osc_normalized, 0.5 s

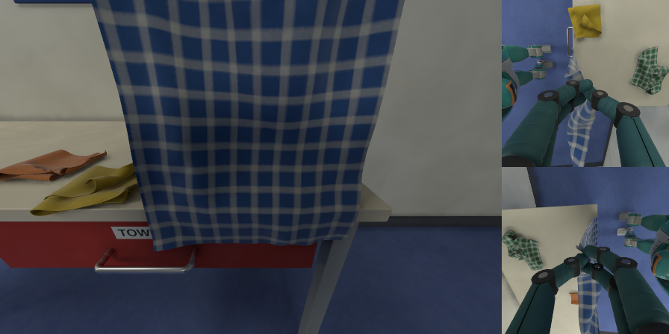R 424 -141 1204, 10 1 -99, -99 0 -10, 0, tips 0 -5 146, 12 6 149, -12 -2 146. L 427 120 1204, 10 1 -99, 99 0 11, 0, tips 0 6 146, 12 2 145, -12 -6 148. Base. Head 0 26. Camera 192 0 975, 90 0 -44, 0 -100 0

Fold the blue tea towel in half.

[0.369, -0.001, -0.209, -0.002, 0.011, 0.012, 1.00, 0.000, 0.000, 0.000, 0.000, 0.000, 0.000, 0.000, 0.000, 0.000, 0.372, 0.001, -0.215, 0.000, 0.006, -0.001, 1.00, 0.000, 0.000, 0.000, 0.000, 0.000, 0.000, 0.000, 0.000, 0.000, 0.000, 0.000, 0.000, 0.000, 0.000]
